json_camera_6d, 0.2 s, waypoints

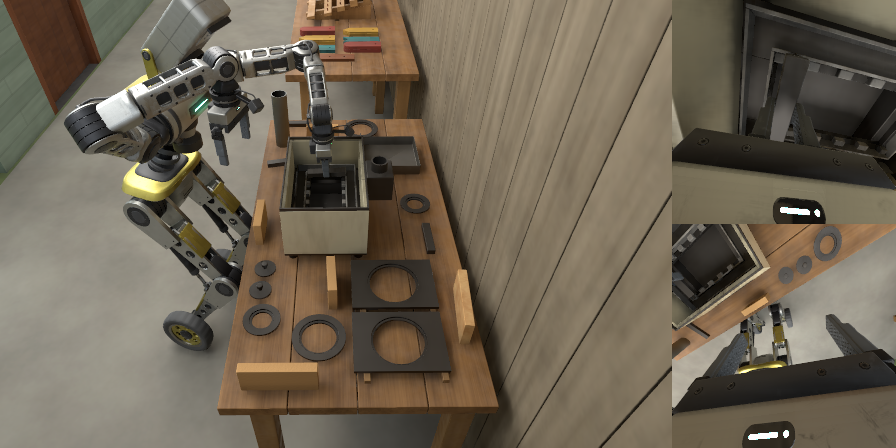R -245 -188 1157, 1 73 68, -29 65 -70, 110. L -32 -177 1562, 6 71 70, 1 70 -71, 26. Base. Camera 1065, -1 -73 -68
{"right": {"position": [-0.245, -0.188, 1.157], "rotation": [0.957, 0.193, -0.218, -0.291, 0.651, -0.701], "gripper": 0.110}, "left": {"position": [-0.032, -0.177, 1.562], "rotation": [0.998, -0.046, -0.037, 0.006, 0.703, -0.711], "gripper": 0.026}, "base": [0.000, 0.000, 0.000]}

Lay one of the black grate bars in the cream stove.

{"right": {"position": [-0.245, -0.189, 1.157], "rotation": [0.957, 0.193, -0.218, -0.291, 0.651, -0.701], "gripper": 0.110}, "left": {"position": [-0.035, -0.173, 1.566], "rotation": [0.999, -0.042, -0.034, 0.006, 0.710, -0.705], "gripper": 0.000}, "base": [0.000, 0.000, 0.000]}
